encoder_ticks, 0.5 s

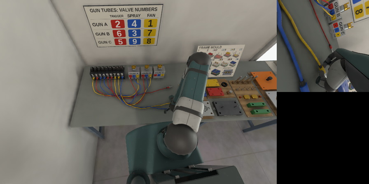R joints 32 74 123 -61 -40, 400 -224 10, -1 -45 -89, 100 -1 0, 2, tips 18 34 106, 19 58 108, 6 45 63. Torso joints 832. Base. Head -10 59. Camera 7 161 948, 51 -9 -86, -17 -98 0
2411,2891,3446,1349,1590,2,18,34,106,19,58,108,6,45,63,832,0,0,2048,1935,2720

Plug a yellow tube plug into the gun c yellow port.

2371,2723,3503,1528,1432,0,18,41,103,20,49,104,6,45,63,832,0,0,2048,1934,2720
